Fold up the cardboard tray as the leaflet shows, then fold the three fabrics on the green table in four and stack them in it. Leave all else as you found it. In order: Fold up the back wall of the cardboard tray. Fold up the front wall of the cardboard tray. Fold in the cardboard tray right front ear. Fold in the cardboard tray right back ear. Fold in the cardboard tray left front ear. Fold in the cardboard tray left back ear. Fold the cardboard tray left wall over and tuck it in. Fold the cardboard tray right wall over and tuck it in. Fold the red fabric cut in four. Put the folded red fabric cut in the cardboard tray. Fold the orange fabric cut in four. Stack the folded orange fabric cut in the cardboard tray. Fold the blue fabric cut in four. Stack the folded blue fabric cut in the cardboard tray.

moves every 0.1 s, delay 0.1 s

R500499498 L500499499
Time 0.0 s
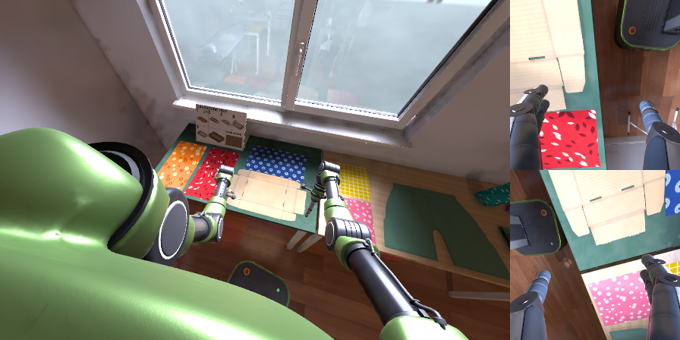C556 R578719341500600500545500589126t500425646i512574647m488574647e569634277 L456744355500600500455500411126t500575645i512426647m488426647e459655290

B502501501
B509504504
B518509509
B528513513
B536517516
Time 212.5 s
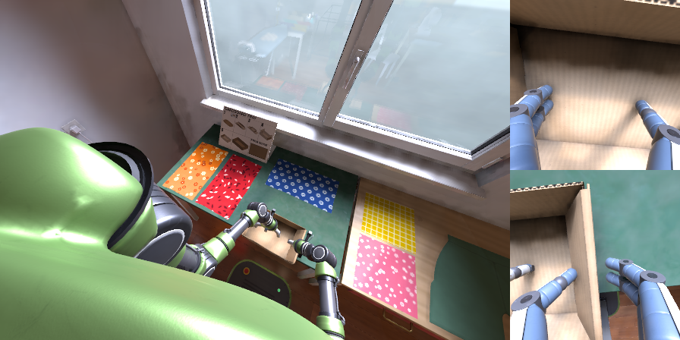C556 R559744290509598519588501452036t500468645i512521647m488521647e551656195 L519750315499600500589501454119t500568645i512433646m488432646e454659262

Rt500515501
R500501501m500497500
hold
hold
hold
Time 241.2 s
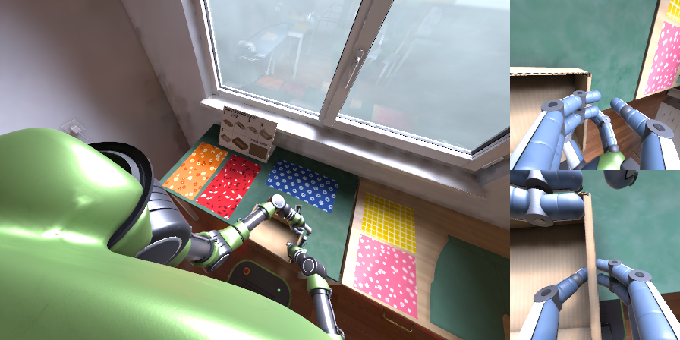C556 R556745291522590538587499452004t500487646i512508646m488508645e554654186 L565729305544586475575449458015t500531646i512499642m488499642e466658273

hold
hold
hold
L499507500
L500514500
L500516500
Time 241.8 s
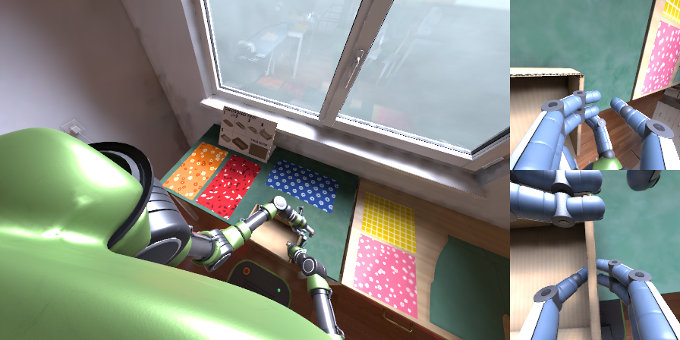C556 R556745291522590538587499452004t500487646i512508646m488508645e554654186 L565730304544586475575449458015t500531646i512499642m488499642e467658274

L500512500
L499508499
L499506499
L499506499
L499506500
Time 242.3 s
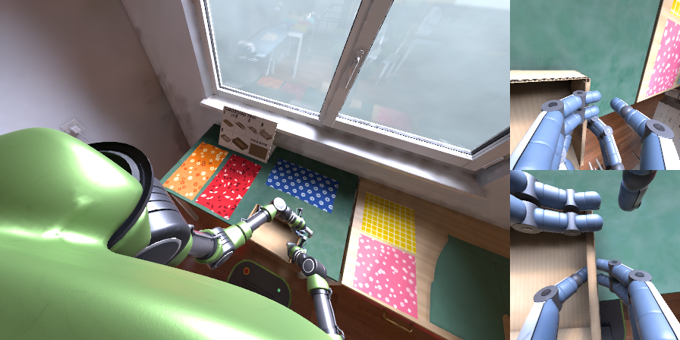C556 R556745291522590538587499452004t500487646i512508646m488508645e554654186 L565735304544586475575449458015t500531646i512499641m488499641e469658275

L499506500
L500506500i500498502m500498502
L500506499i500495503m500495503
Li500492505m500492505
Li500488507m500488507
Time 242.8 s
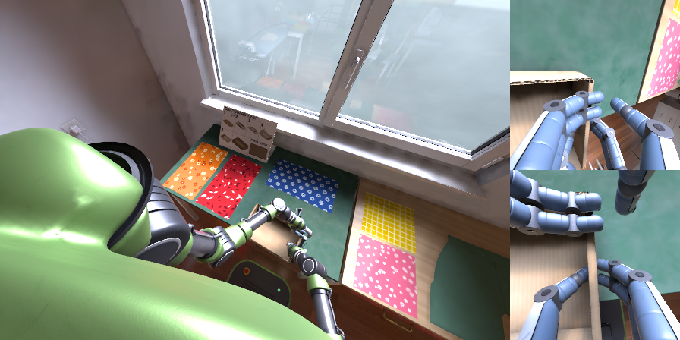C556 R557745291522590538587498452004t500487646i512509646m488508645e554654186 L565736305545586475575449458011t500531646i512503640m488503640e469658276

Li500485507m500485507
Li500483508m500482508
hold
hold
hold
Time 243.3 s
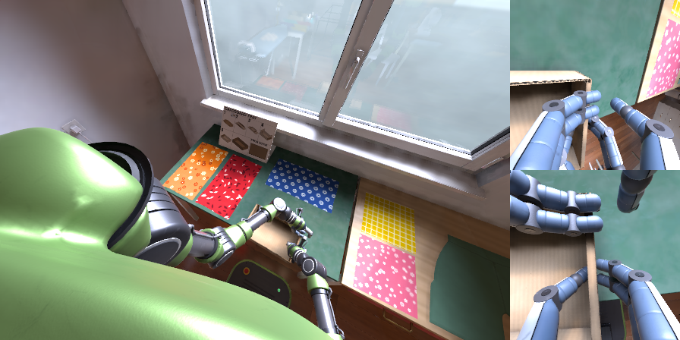C556 R557745291523590538587498452004t500487646i512508646m488508645e555654186 L565735305545586475575449458015t500531646i512499643m488499643e469658276

hold
L499509500
L499510500
L499511500
L499513500i500500499m500500499
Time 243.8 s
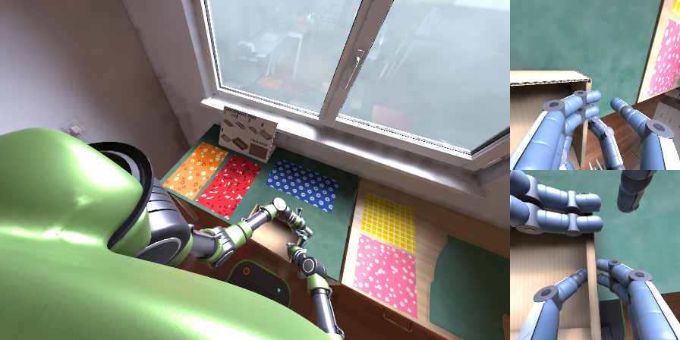C556 R557745292523590538587498452004t500487646i512508646m488508645e555654187 L565735305545586475575449458014t500531646i512500642m488500642e469658276

L499514500500500500500i500500498m500500498
L499514500i500498498m500498499
Li500490503m500490504
Li500482509m500482509
hold
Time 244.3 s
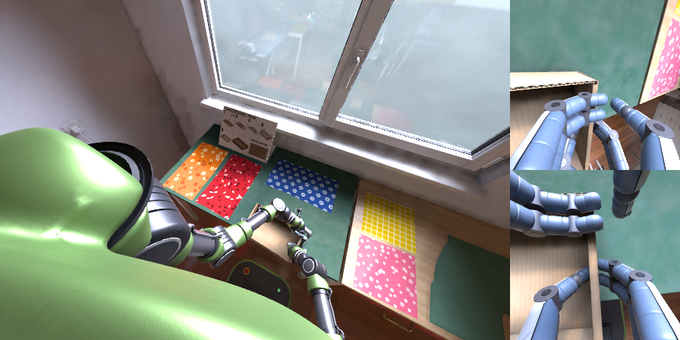C556 R557745291523590538587498451004t500487646i512509646m488508645e555654186 L565737305545586475575449458008t500531646i512506635m488507635e470658277

hold
Li500493506m500493506
Li500492506m500492506
L500510499i500491507m500491507
L501510499i500486508m500486508
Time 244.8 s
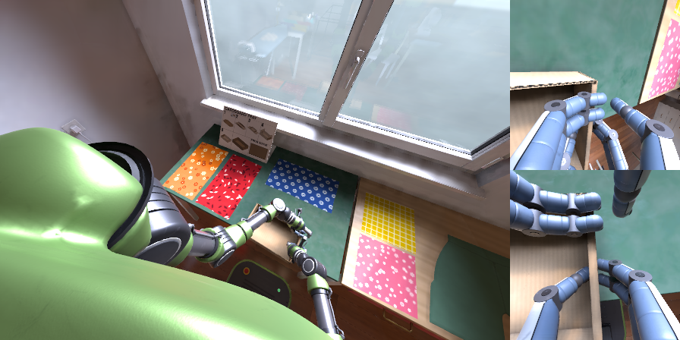C556 R557745291523590538587498452004t500488646i512509646m488508645e555654186 L565737305545586475575449458007t500531646i512507636m488507636e470658277

L500511499i500482509m500482509
L500512499i500481509m500481509
hold
hold
hold
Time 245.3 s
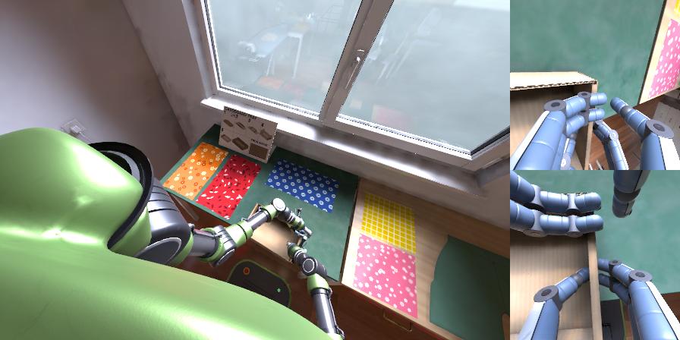C556 R557745292523590538587498451004t500487646i512509646m488508645e555654187 L565737306545586475574448458008t500531646i512506636m488506636e470658277

L500512499
hold
L500511499
L500504499
L500497499
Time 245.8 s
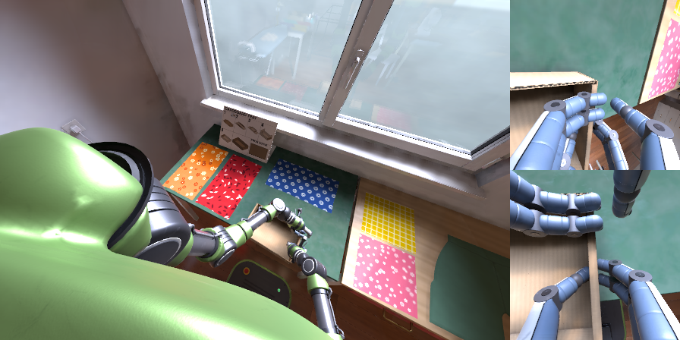C556 R557745292523590538587498451004t500487646i512509646m488508645e555654186 L565736305545586475575449458010t500531646i512504637m488504637e470658277

L501490499
L499485500
L489481504501500503500i500500503m500500503
L479478510503500506500i500508500m500507500
L471477514505500508500i500509498m500509498
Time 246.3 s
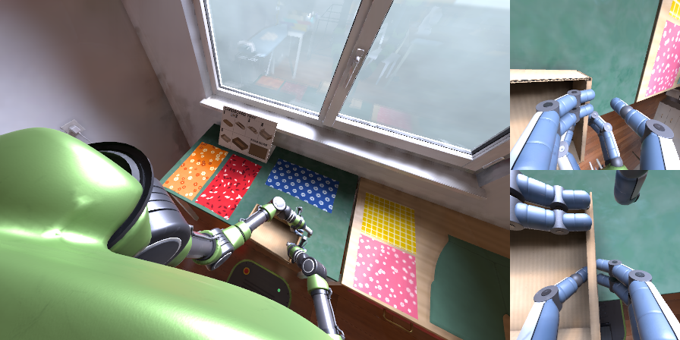C556 R556745291522590538588499452004t500487646i512508646m488508644e554654185 L562730306542587476576451457019t500531646i512495644m488495644e465658273

L468478516505500509500i500504498m500504498
L464484517505500509500
L462490517505500509500m500500499
L459495517505500509500
L459496517505500509500
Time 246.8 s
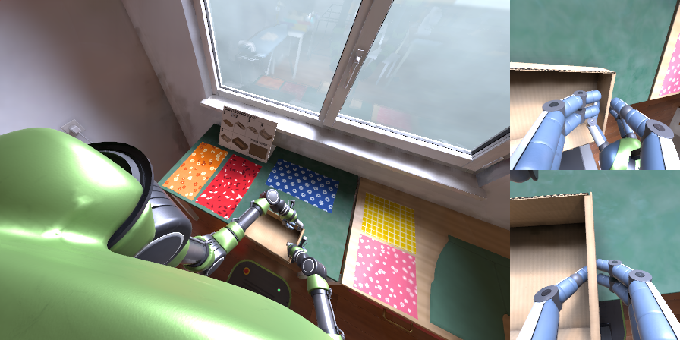C556 R556745291522590538587499452004t500487646i512508646m488508644e554654185 L547724314531593483581464454015t500531646i512499642m488499642e460659268

L458497517505500509500
L460497516505500509500
L471498511
hold
hold
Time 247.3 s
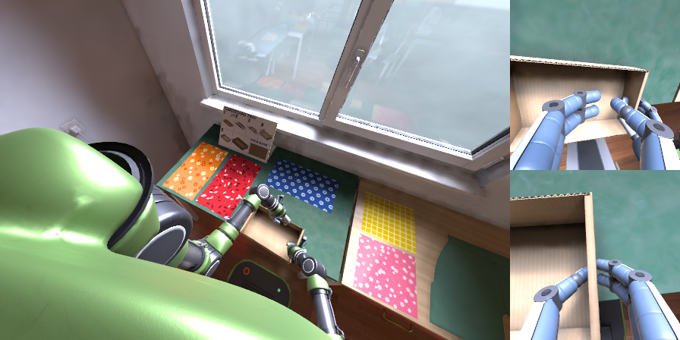C556 R556745291522590538587498452004t500487646i512508646m488508644e554654186 L533723320522597488584475452015t500531646i512499642m488499642e457659265

hold
hold
R501500501
R503500502
R507500504500499500500
R511500506
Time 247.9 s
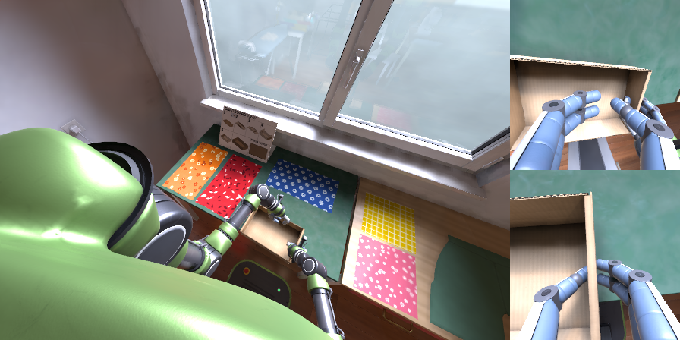C556 R558745292522590538588498452004t500487646i512508646m488508644e554654186 L533723320521597488584476452015t500531646i512499642m488499642e457659265

R515500508
R517500509501499499500
R518500509
R518500510500498499500
R519500510
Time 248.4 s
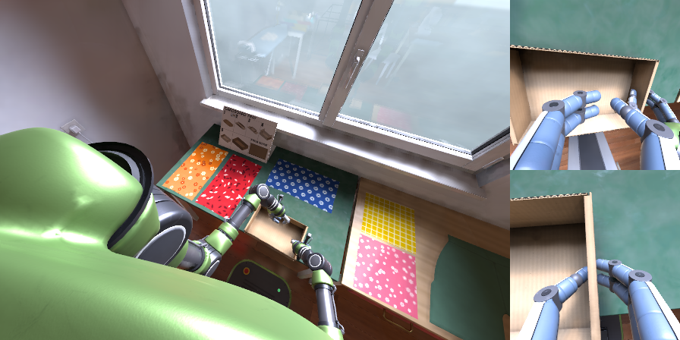C556 R564745295522590538588498453004t500487646i512508646m488508644e551655191 L533723320521597488584476452015t500531646i512499642m488499642e457659265

R519500510500499500500
R517500509500499500500
R515500508
R511500506
R508500504
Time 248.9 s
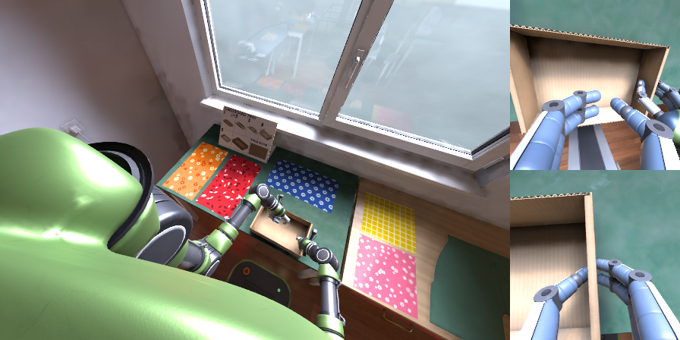C556 R571745299521590538589498455004t500487646i512508646m488508644e550657197 L533723320521597488584476452015t500531646i512499642m488499642e457659265

hold
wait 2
Ri500487494m500488495
Rt500509497i500497499m500498500
Rt500483505i500521506m500520506
Rt500457505i500540507m500547507
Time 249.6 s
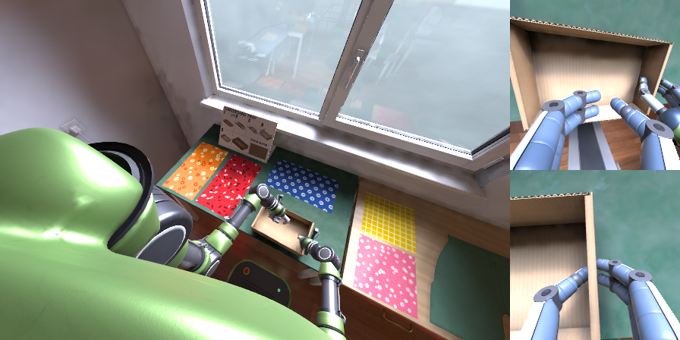C556 R572745300521590538589498455008t500486647i512511647m488510646e550657197 L533723320521597488584476452015t500531646i512499642m488499642e457659265

Rt500442500i500553503m500554504
Rt500453495i500548496m500545497
Rt500472493i500532493m500530494
Ri500517495
hold
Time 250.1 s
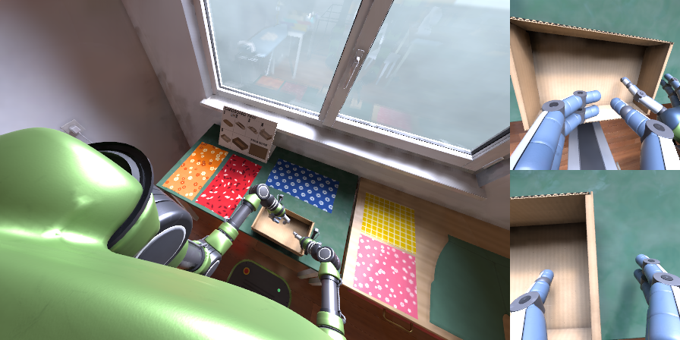C556 R572745300521590538589498455126t500426646i512571647m488571648e550657197 L533723320521597488584476452015t500531646i512499642m488499642e457659265

R499497499 L497500501
R498487500497500502500 L486503508
R497475501494500504500 L473506516501499501500
R497465501491500506500 L463508522
R496462502490499507500 L460510524501499502500
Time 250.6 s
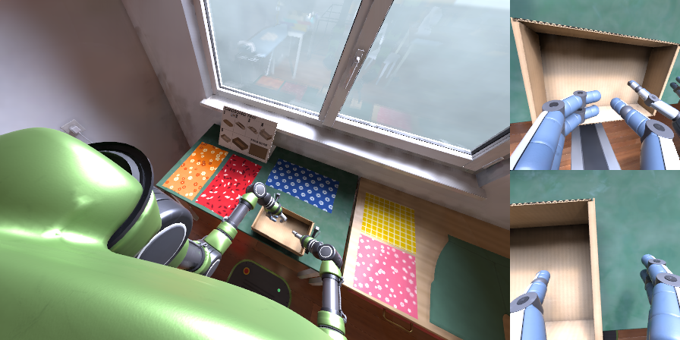C556 R571739300518593533589499455126t500425645i512574647m488574647e549657197 L526725324521597489585476453015t500531646i512499642m488499642e457659265

R493466504489495506500 L464512521
R491471506487489506500 L470514517
R489475508486484505500 L475515514
R489478508486483505500 L479516512
R492484506490488504500 L485516508
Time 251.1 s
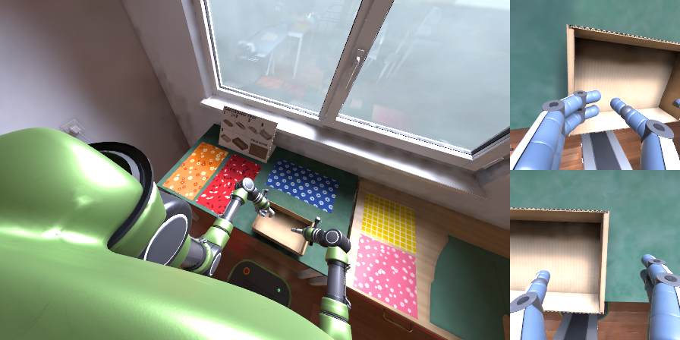C556 R567727302506598518595499469126t500425645i512574647m488574647e553658206 L513731332520597489585477453015t500531646i512499642m488499642e458659268

L492515504
R498497500498498501500 L497512501
L499509499
R500499499 L500507499
L500506499
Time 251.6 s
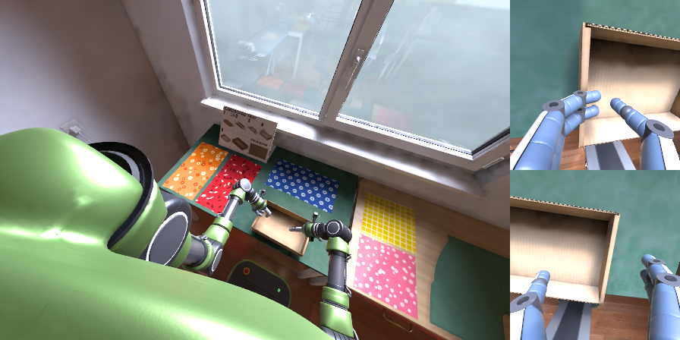C556 R566725303504599513597500474126t500425645i512574647m488574647e554659210 L511736333520597489585478453014t500531646i512500642m488500641e459659270

L500507499i500498500m500499501
L500508499i500496501m500496502
L500508498i500493503m500493504
Li500489505m500489506
Li500486507m500486507
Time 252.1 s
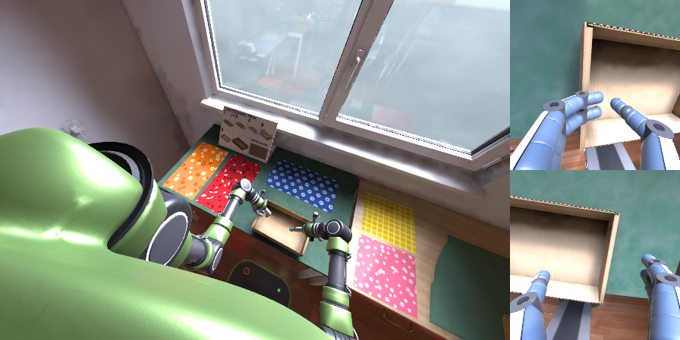C556 R566725303504599513597500474126t500425645i512574647m488574647e554659210 L512737334519598490585478453012t500531646i512502639m488503640e459659271

Li500484508m500484508
hold
L499508499
hold
Li500501500m500500499
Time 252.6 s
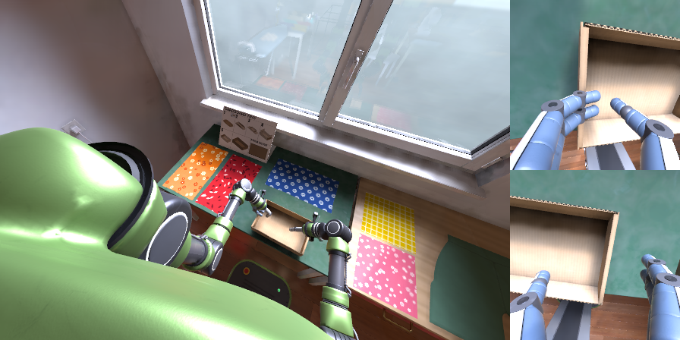C556 R566725303503599513597500474126t500425645i512574647m488574647e554659211 L512736334519598490585478453015t500531646i512499642m488499642e459659271

hold
L499506499
L499495498i500496502m500495502
L500484498500500500500i500491504m500491505
L501478497503503502500i500488505m500489507
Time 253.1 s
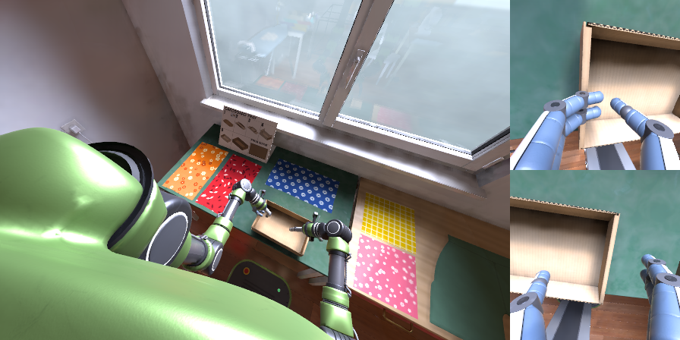C556 R566725303504599513597500474126t500425645i512574647m488574647e554659209 L511735333519598490586478453015t500531646i512500642m488499641e459659269

L502477496508506504500i500496502m500497503
L502481495511508506500i500502499m500502499
L502483495512509507500i500505498m500505497
L502484495512509507500m500504497
L502485496511509507500
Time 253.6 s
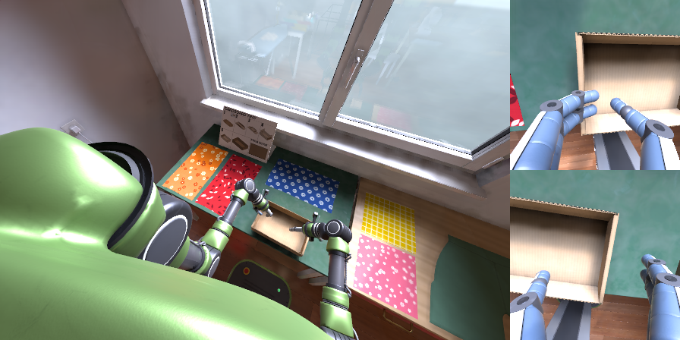C556 R566725303504599513597500474126t500425645i512574647m488574647e554659210 L512727332511599502581492442016t500531646i512498642m488498642e457659264

L501489497508507505500
Lm500501500
hold
hold
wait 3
Lt500506502i500491504m500490505
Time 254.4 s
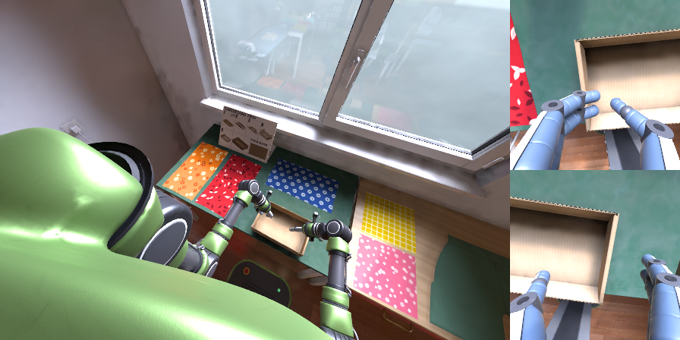C556 R566725303504599513597500474126t500425645i512574647m488574647e554659210 L512724331507599508578500437015t500531646i512499642m488499642e456659262

Lt500520503i500469509m500467510
Lt500534502i500450510m500452509
Lt500534499i500446503m500441501
Li500456496m500457496
Lt500515497i500470494m500470495
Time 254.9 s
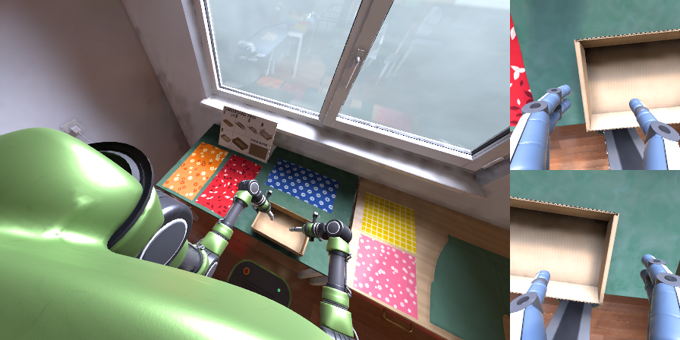C556 R566725303504599513597500474126t500425645i512574647m488574647e554659210 L512724332507599508578500437109t500568647i512443651m488440650e456659262

Lm500486496
Lm500493498
Li500498499
B501504500
B503512500
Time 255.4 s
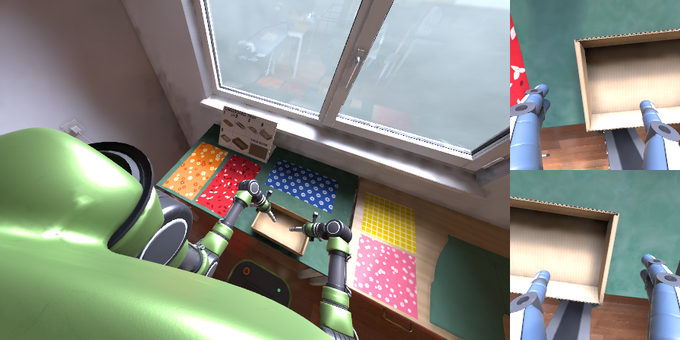C556 R566725303503599513597500474126t500425645i512574647m488574647e554659210 L512724332506599508578500437126t500575646i512427647m488426647e455659262

B505522500
B508532499
B510540499
B512547499
B513553500
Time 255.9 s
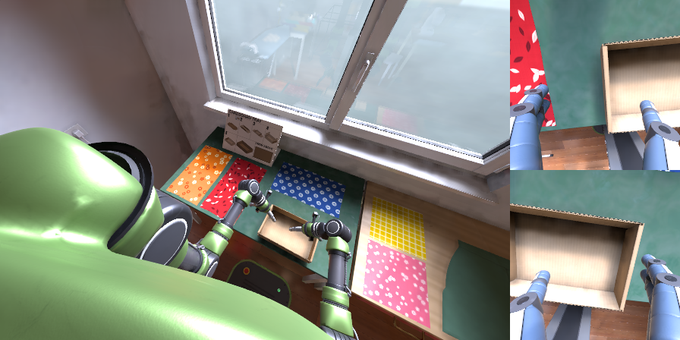C556 R566725303503599513597500474126t500425645i512574647m488574647e554659210 L512724332507599508578500437126t500576646i512426647m488426647e455659262

B515559500
B516564499
B517567499
B517569499
B517570499
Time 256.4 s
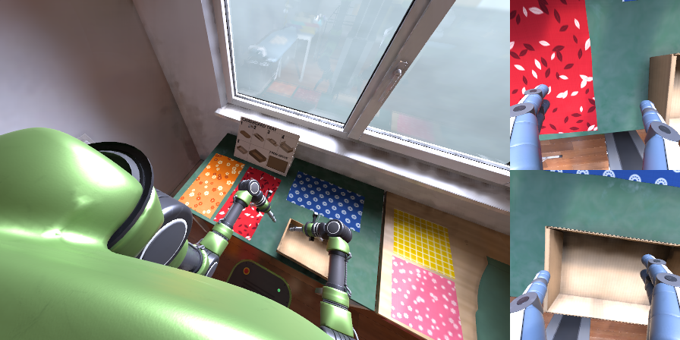C556 R566725303503599513597500474126t500425645i512574647m488574647e554659210 L512724332507599508578500437126t500575646i512426647m488426647e456659262

B517569499
B517567499
B516564500
B515560499
B513554499
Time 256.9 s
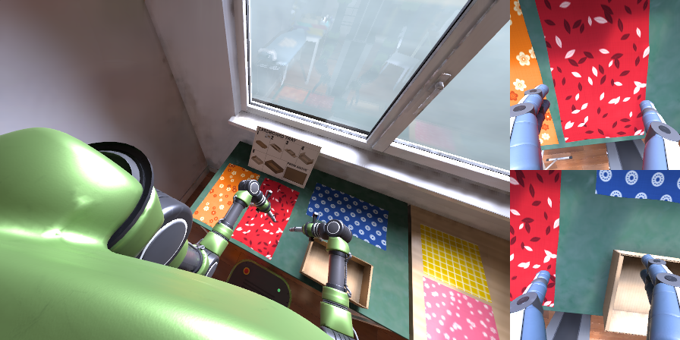C556 R567725302504599513597500474126t500425645i512574647m488574647e557659207 L513725331507599508578500437126t500575646i512426647m488426647e459659259

B512547499
B510540500
B508532500
B505523500
B503514500
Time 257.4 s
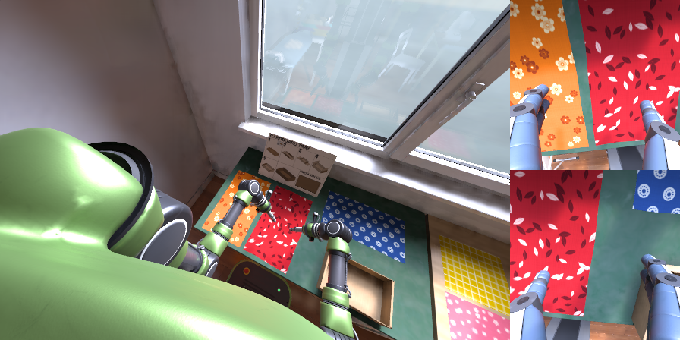C556 R567725302504599513597500474126t500425645i512574647m488574647e556659208 L513725331507599508578500437126t500575646i512426647m488426647e457659260

hold
hold
hold
hold
L499500500
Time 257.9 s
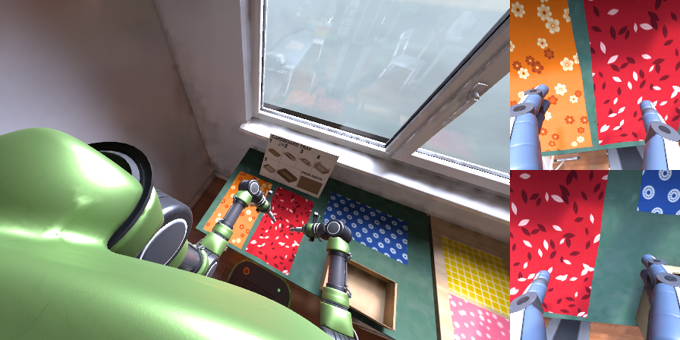C556 R566725303503599513597500474126t500425645i512574647m488574647e553659210 L512724332507599508578500437126t500575646i512426647m488426647e455659262

hold
hold
hold
hold
R500503500501493499500t500502500i500499500m500499500 L502503499502507500500t500498500i500501500m500502500
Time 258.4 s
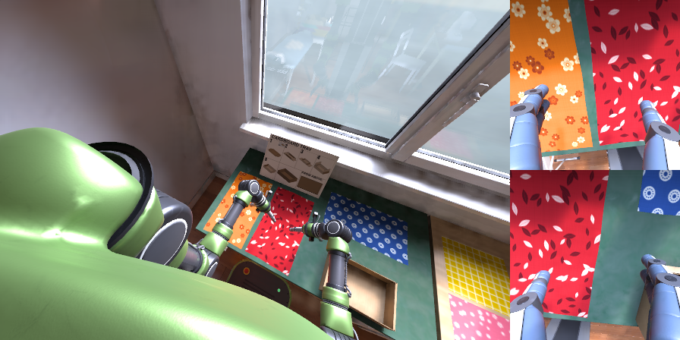C556 R566725303504599513597500474126t500425645i512574647m488574647e554659209 L512725331507599508578500437126t500575646i512426647m488426647e456659262

R499506502502486498500t500511500i500490500m500490500 L503506500503514500500t500490500i500510500m500510500
R499509503503481496500t500513500i500488500m500488500 L504509500505519500500t500488500i500511500m500512500
R498510503502480496500t500512500i500489500m500489500 L504509501505521500500t500489500i500511500m500511500
R498510503502479496500t500511499i500490499m500490499 L503510500505521500500t500490499i500510499m500511499
R498509503501479496500t500512500i500489500m500490500 L504510500504521501500t500490500i500510500m500511500
